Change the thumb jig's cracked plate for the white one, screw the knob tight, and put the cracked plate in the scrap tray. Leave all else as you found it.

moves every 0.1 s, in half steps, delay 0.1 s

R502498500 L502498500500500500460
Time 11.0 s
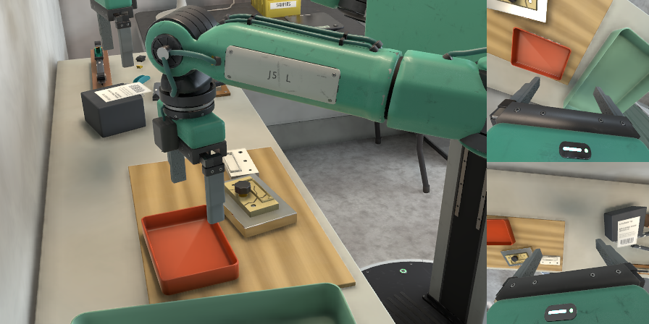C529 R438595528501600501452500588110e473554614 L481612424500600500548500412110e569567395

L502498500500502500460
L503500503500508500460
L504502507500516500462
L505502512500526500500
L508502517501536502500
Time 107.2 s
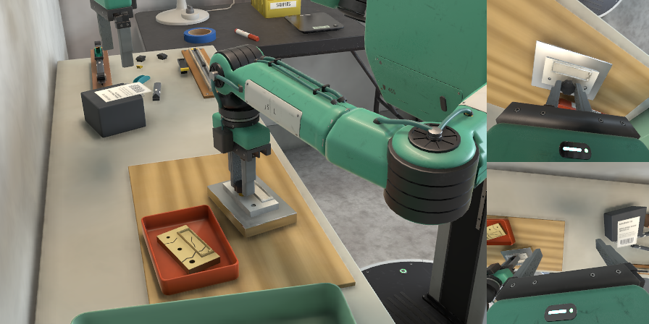C529 R438595528501600501452500588110e473554614 L496641479500600499545499411027e554592407

L502498499500610498500
L502498499500610498500
L502498499500610498500
L502498499500610498500e498492501
L502498500500610498500
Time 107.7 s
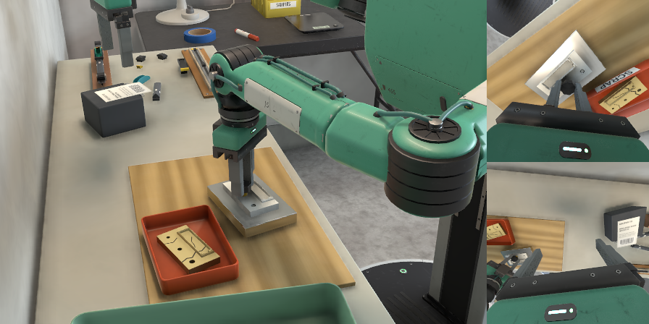C529 R438595528501600500453500588110e473554614 L496641479500600499446499416027e554590407

L502498499500610498500
L502498499500612498500e497496503
L502498499500612498500
L502498499500610498500e498490501
L502498499500610498500
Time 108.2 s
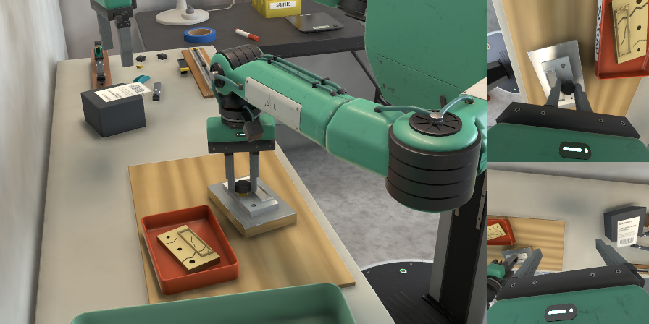C529 R438595528501600500452500588110e473553614 L496641479499600499400500504027e554588407

L502498499500610498500
L502498499499610498500
L502498499499610498500e495490505
L502498499499610498500
L502498499499610498500
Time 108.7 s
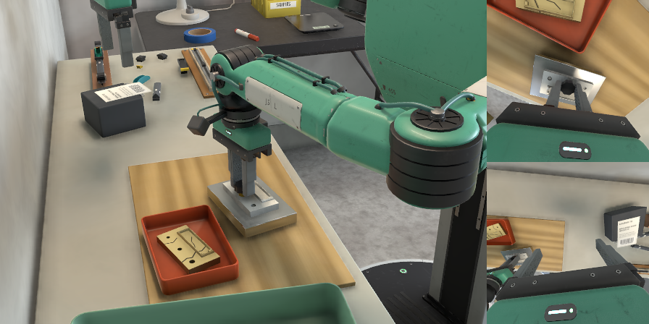C529 R438595528501600501452500588110e473554614 L496641479499600500453500588027e554586407

L502498499499610498500
L502498499498612500500e494496507
L502498500498602500500
L502498500498582500500
L502498500498556500500
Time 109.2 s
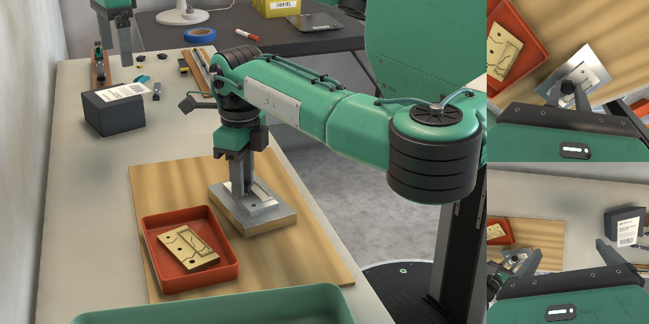C529 R438595528501600501453500588110e473553614 L496641479500600500550500587027e554585407

hold
L502498499500506500500
hold
hold
L502498500500500500511
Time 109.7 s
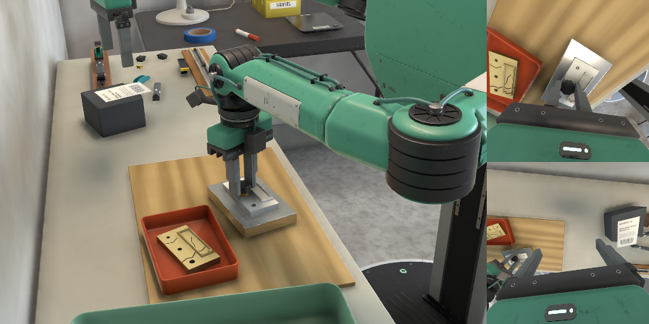C529 R438595528501600501453500588110e473553614 L496641479500600499570500571027e553585407

hold
hold
hold
L502500499500484502500e500498500
L502500499500458502500
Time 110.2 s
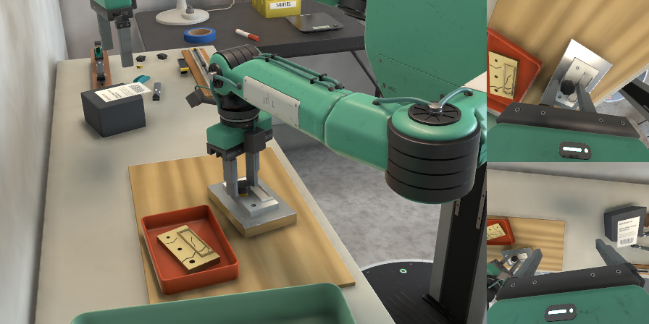C529 R438595528501600501453500588110e473553614 L496641479500600499569500572038e553585407

L502498499500430500500
L502498499500408500500e497504503
L502498500500394500500
L504498501500390502500
L504498499500390502500e497502503
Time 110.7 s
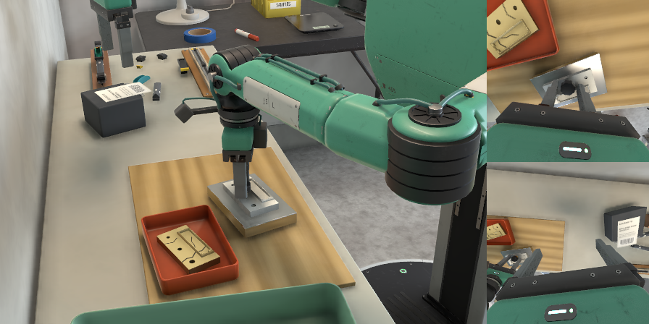C529 R438595528501600501453500588110e473553614 L495641479501600499498501600038e553585407

L502498499500390500500
L502498499500390500500
L502498500498388500500
L502498500498388500500e497506503
L502498500500390502500
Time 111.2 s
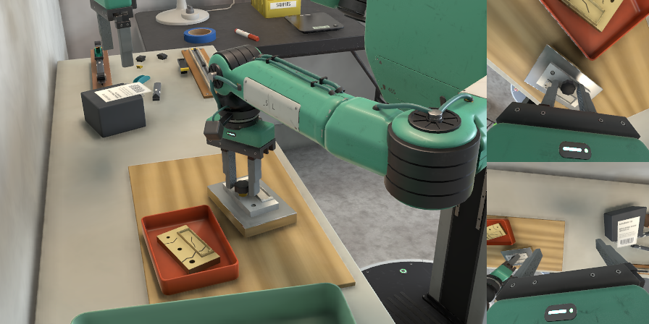C529 R438595528501600500452500588110e473554614 L496641479501600499413501549038e553587407

L502498499500390502500
L502498499500390502500e500504500
L502498499500390500500
L502500499500390500500
L502500499500390500500
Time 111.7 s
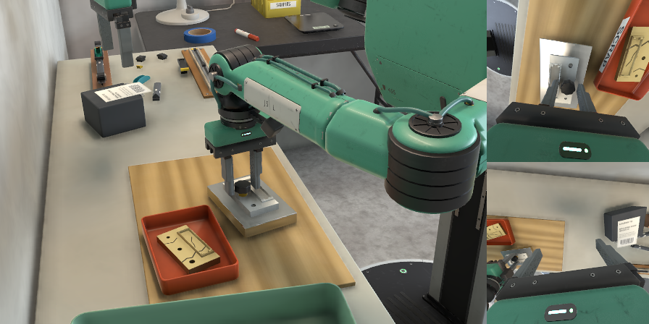C529 R438595528501600500452500588110e473554614 L496641479500600499414500449038e554588407

L502498500500390502500e500502500
L502498500500390502500
L502498500500390500500
L504500499500390500500
L502498499500390500500
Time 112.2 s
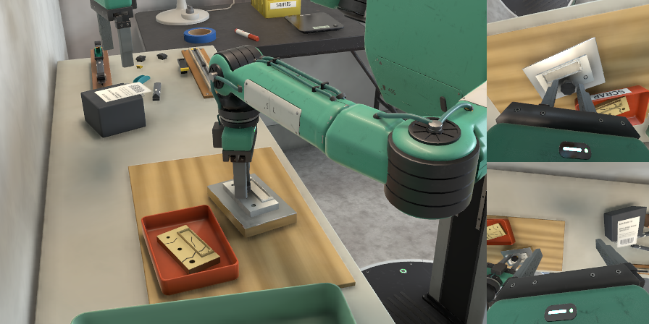C529 R438595528501600500452500588110e473554614 L496641479500600499500499400038e554590407

L502498499500390500500e500506502
L502498500500390502500
L502498500500390502500
L502500500500390500500
L502498499500400500500
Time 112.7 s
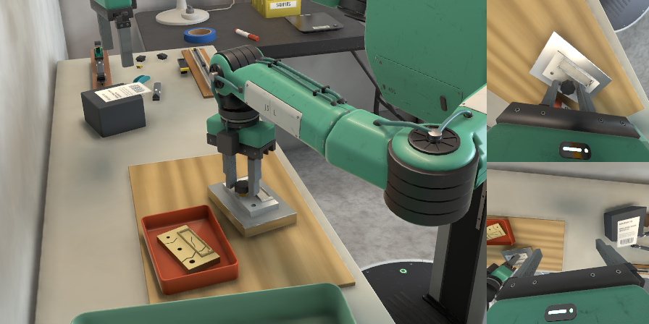C529 R438595528501600501452500588110e473554614 L496641479500600499586499450038e554593408

L504498499500418500500e500506502
L504498501500444502500
L502498500500474502500
L502498499500494500500
L502498499
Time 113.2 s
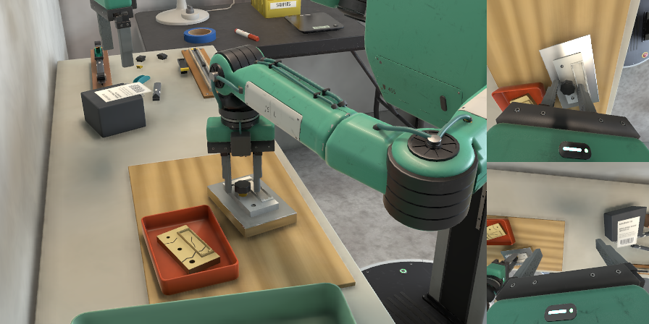C529 R438595528501600501452500588110e473554614 L496641479500600499600500501038e554595408

L502498500500500500479
hold
hold
hold
L502498499500516500500
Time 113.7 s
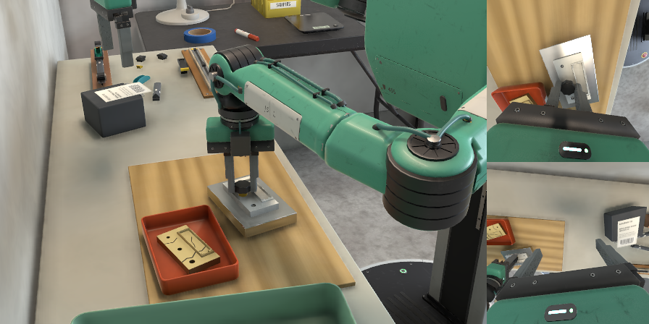C529 R438595528501600501452500588110e473554614 L496641479500600499600500501027e554595408

L502498499500542500500
L502498499500570500500
L502498499500594500500e501488496
L502498499500606500500
L502498499500610498500
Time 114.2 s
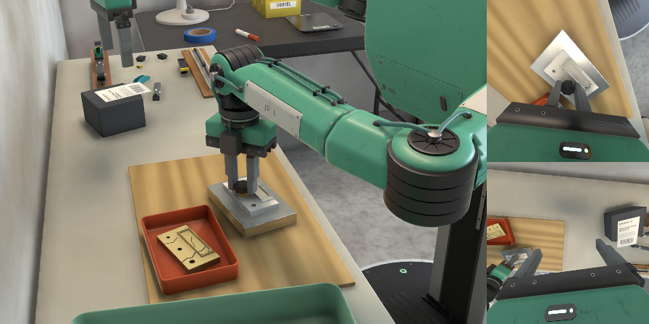C529 R438595528501600501453500588110e473554614 L496641479500600499584499445026e554593408

L502498499500610498500
L502498499500610498500e498486500
L502498499500610498500
L502498500500610498500
L502498500500610498500
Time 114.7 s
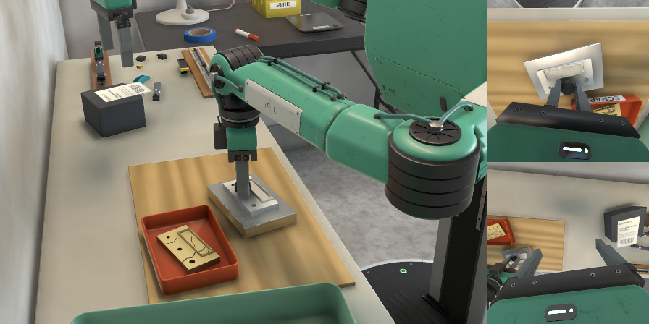C529 R438595528501600500452500588110e473554614 L496641479500600499495499400027e554590407

L502498500500610500500e498490501
L502498500500610500500
L502498500500610498500
L502498500500610498500
L502498500500612498500e500490498
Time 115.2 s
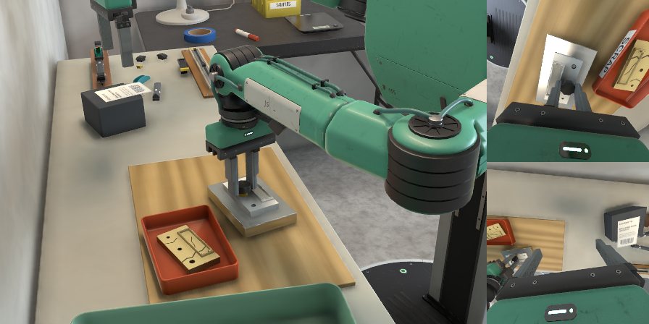C529 R438595528501600501452500588110e473554614 L496641479500600499412499453026e554589407

L502498500500612498500
L502498500500610498500
L502498500500610498500
L502498500500610498500e498492501
L502498500501610496500
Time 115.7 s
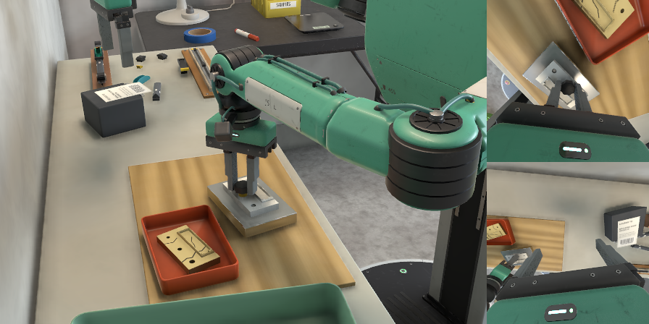C529 R438595528501600501453500588110e473554614 L496641479499600499415500553026e554587407

L502498500499610498500
L502498500499610498500
L502498499499610498500e497496503
L502498499499612498500
L502498499498610500500
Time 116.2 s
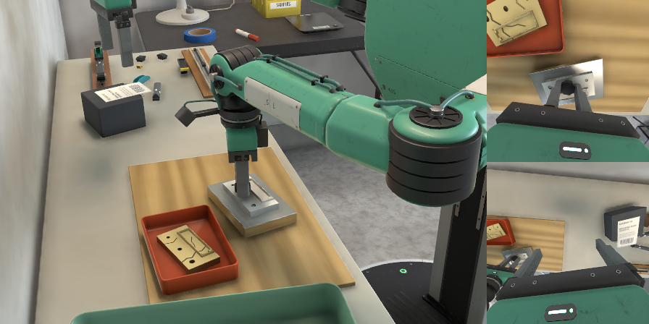C529 R438595528501600501452500588110e473554614 L496641479500600500503500600026e554586407

L502498499498600500500e498494501
L502498499498584500500
L502498499500556500500
L502498499500524500500
hold
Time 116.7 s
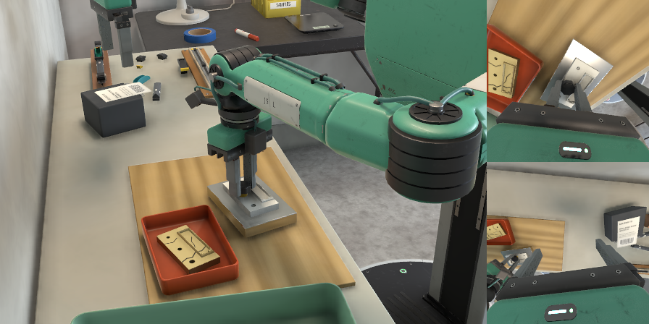C529 R438595528501600500453500588110e473554614 L496641479500600499570500572026e554585407

hold
L502498499500500500511
hold
hold
hold
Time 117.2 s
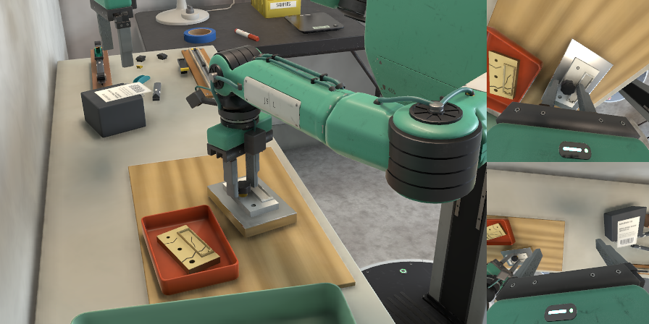C529 R438595528501600501452500588110e473554614 L496641479500600499570500571037e554585407

L502498500500496500500
L502500500500472500500
L502500500500444500500
L504498499498418500500e497500503
L504498499498400501500
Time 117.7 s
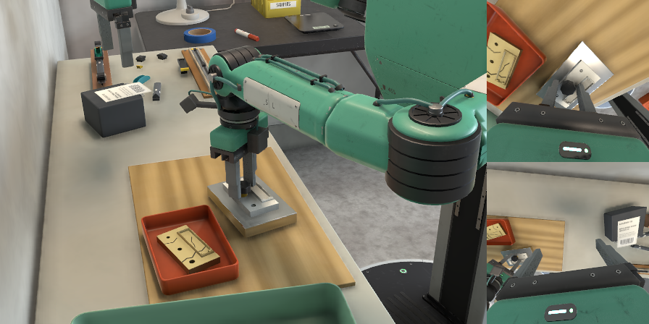C529 R438595528501600501452500588110e473554614 L496641479501600499546500589037e553585407

L502498500500392502500
L502500500500390502500e500508500
L502498499500388500500
L502498499500390500500e500502500
L502498499500390502500
